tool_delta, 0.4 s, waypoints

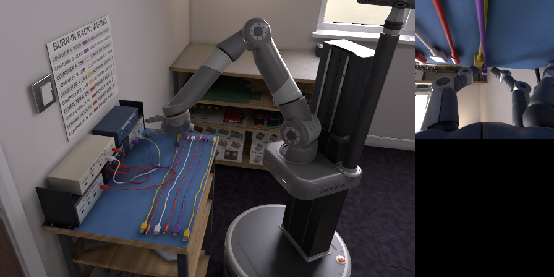R -115 734 1260, -6 69 72, -100 -5 -4, 25, tips 0 -26 176, 30 124 157, 0 23 178, -30 125 156. Base. Camera 756, 1 52 85, 100 -3 0

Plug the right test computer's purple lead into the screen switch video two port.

R502500503500500500480t500505500i500500500m500496500r500500500 B500500500
